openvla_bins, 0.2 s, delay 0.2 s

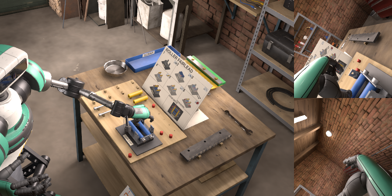R -321 196 1017, 73 -49 47, 67 44 -59, 96, tips 15 -12 123, 21 106 124, 4 106 125, -13 107 122, -28 104 102. L -15 124 1786, 7 47 88, -96 29 -7, 33, tips 15 -16 124, 15 -84 125, 6 -44 74, -10 -41 66, -21 -40 60. Base. Camera 1417, 8 -75 -66

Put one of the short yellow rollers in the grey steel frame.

128 128 128 128 128 128 255 128 128 128 128 128 128 128 128 128 128 128 128 128 128 128 127 105 150 130 144 151 66 128 127 128 128 128 128 128 128 128 128 128 128 128 128 128 128 128 128
